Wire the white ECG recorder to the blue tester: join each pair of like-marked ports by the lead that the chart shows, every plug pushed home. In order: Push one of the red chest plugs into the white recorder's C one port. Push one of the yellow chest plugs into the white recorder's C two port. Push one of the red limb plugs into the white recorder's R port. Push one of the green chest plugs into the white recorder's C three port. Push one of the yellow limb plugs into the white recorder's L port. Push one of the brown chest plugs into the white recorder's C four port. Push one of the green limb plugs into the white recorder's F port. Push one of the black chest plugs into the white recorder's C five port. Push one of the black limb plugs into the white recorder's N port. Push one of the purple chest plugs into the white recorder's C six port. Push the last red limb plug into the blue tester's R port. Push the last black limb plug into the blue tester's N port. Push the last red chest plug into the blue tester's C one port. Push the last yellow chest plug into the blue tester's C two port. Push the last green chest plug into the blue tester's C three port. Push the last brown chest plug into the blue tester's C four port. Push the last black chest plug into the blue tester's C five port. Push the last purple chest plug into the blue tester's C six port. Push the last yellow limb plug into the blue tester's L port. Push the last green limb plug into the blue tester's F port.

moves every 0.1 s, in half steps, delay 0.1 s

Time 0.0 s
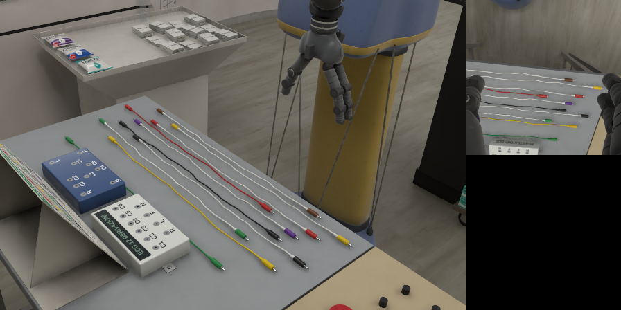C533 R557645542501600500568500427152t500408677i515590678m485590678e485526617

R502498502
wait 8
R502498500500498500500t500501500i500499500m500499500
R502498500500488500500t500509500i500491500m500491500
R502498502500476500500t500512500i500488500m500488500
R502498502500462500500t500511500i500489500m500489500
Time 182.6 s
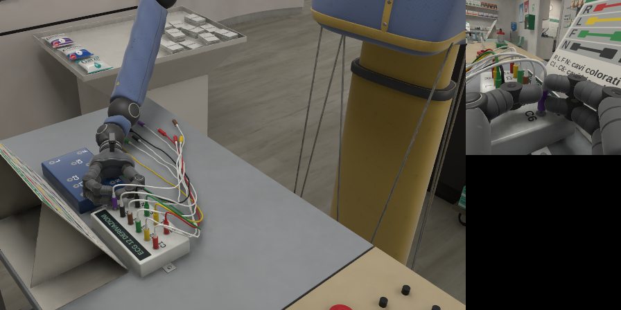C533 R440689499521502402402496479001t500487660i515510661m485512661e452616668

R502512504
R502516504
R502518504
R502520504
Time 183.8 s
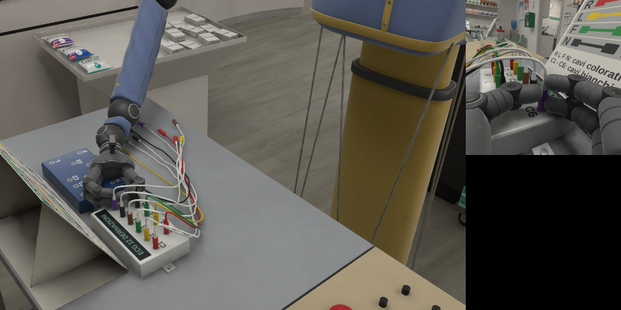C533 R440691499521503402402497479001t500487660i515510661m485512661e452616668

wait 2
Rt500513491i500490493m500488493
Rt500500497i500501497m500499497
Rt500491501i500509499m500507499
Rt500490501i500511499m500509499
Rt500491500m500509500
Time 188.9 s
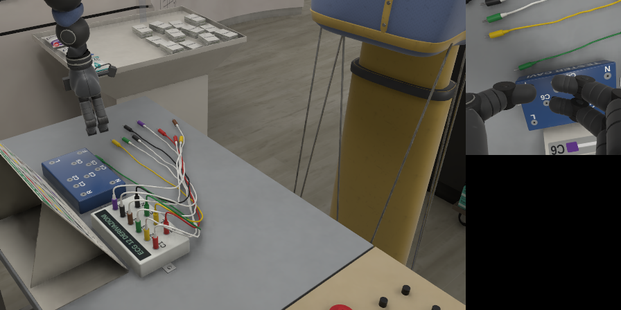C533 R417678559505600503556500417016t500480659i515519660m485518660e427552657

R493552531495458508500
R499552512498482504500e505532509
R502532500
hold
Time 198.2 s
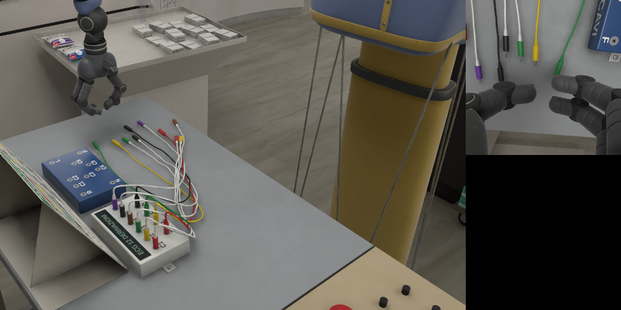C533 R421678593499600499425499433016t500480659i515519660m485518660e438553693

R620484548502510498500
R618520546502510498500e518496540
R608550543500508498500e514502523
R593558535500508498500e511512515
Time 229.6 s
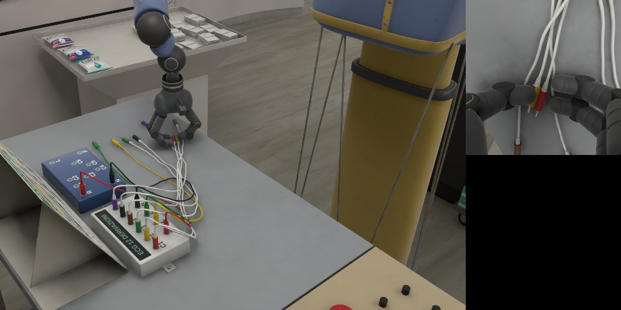C533 R467707591501600500407501463014t500481654i515518660m485517660e438574684

R500508500t500499505i500495500m500495500
Rt500494505i500495500m500495500
Ri500495500m500495500
Ri500495500m500498500
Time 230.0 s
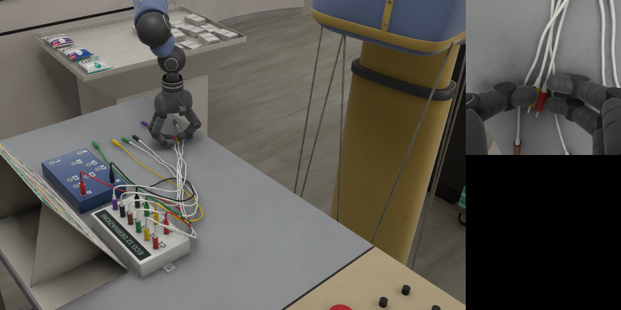C533 R467707591501600500407501463008t500481654i515512660m485512660e438574684

Ri500495500m500501500
Rt500499505i500499499m500498499
Rt500505502i500495496m500493496
Rt500510499i500490493m500487493
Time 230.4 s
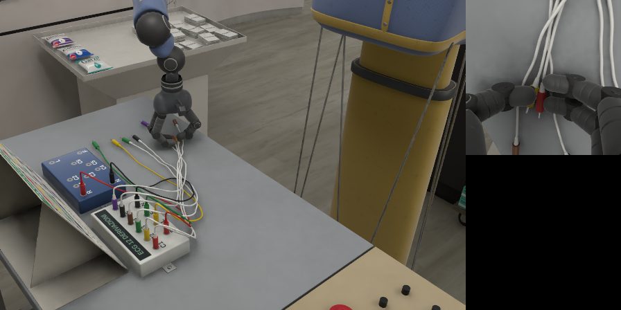C533 R467707591501600500407501463007t500481653i515509660m485511660e438574684

Rt500514496i500486491m500483491
hold
Rt500509499i500490495m500487494
R506500503
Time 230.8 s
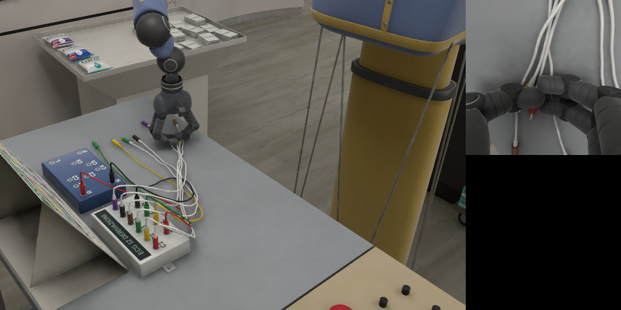C533 R466708591500600500407500463000t500490651i515501655m485504657e438574684

R506490503t500508499i500491498m500487494
R506478503t500509497i500490496m500487493
R504466500t500510496i500492495m500492494
R502460498t500511495
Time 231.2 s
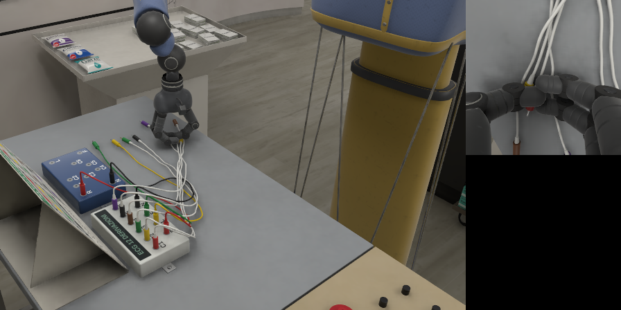C533 R467705591500600500407500463000t500491653i515500657m485500658e438573685

R502460498
R502462500m500492494
R504476500t500509495
hold
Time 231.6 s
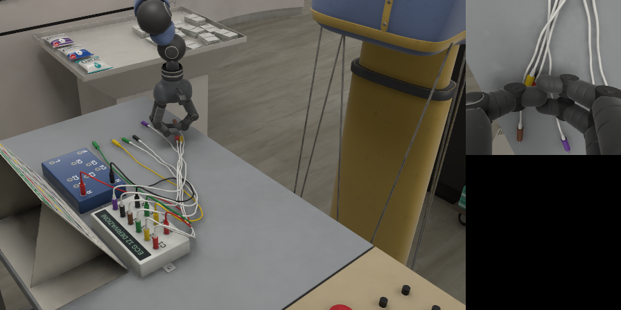C533 R467697591500600500407500463000t500493654i515501657m485501658e438570686

Rt500508496i500493495m500493494
Rt500504498i500496497m500496496
Rt500501500i500499499m500499498
Rt500497502i500502500m500501500
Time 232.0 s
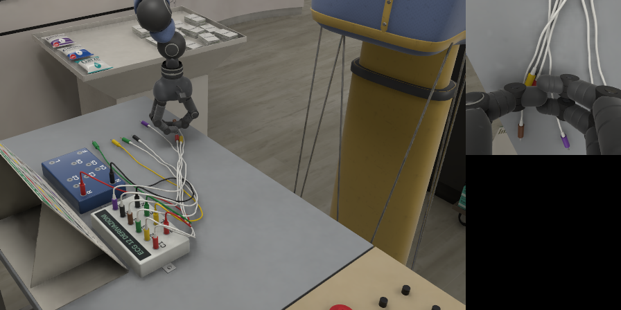C533 R467697591500600500407500463000t500493654i515502658m485502658e438570686

R502484504t500496502i500503500m500503500
R501464510t500491503i500510501m500509501
R500452518t500486504i500516502m500516501
R499458526t500487503i500517502m500517502e507466533
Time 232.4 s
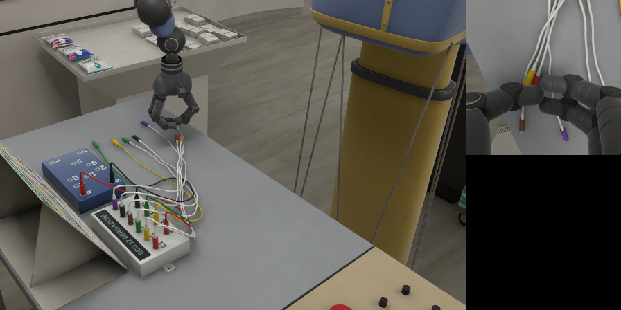C533 R466691593500600500407500463004t500484657i515511659m485510659e438567690

R500472524
R501486510
hold
R502498498
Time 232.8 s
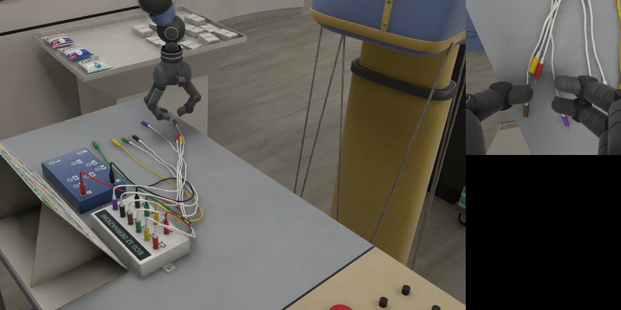C533 R466688596500600500407500463023t500476658i515522660m485522660e439563692

Rt500501500i500499500m500499500
R506510497
R511530489500498500500
R516554479500496500500
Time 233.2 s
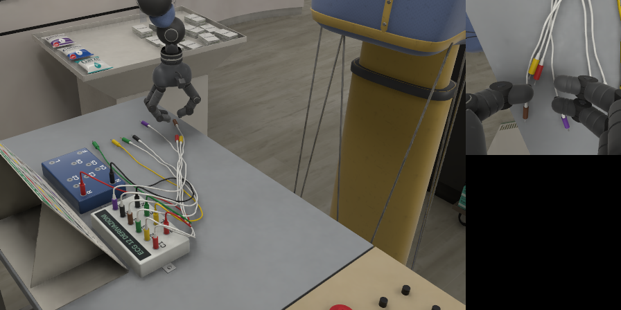C533 R467691595500600500407500463022t500477658i515521660m485521660e439565691

R519568474500494500500
R516568477500494500500
R511554491
R504534504
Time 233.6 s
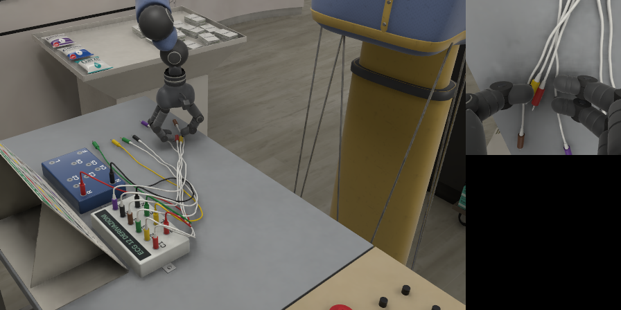C533 R469705591501600501409501459022t500477658i515521660m485521660e438574684

R495512514
R493506513t500499503
R495514508
R498518504t500497504
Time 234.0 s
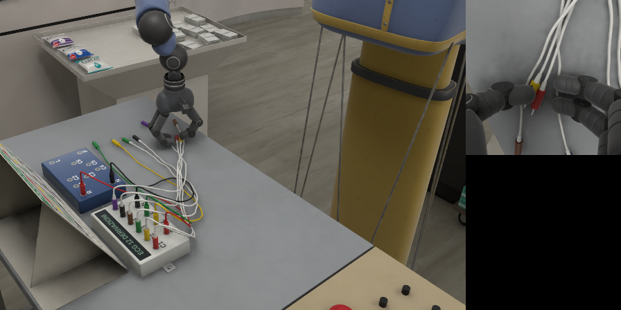C533 R468707593501600500409501459019t500479655i515521660m485521660e438574685

Rt500496506
hold
Rt500496508
Rt500495508
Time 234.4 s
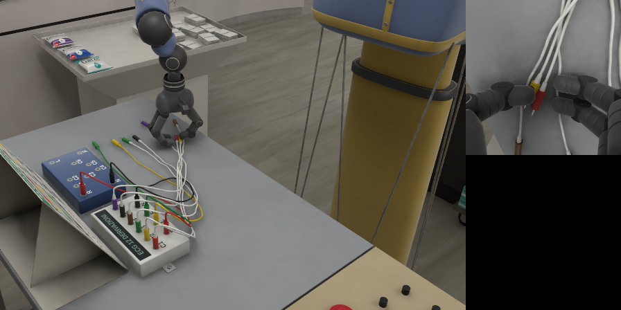C533 R468707593501600501409502459020t500479654i515521660m485521660e438574685

R498500502t500495509e499490508
R498474504t500494509
R499446506t500494508
R503420506t500498503
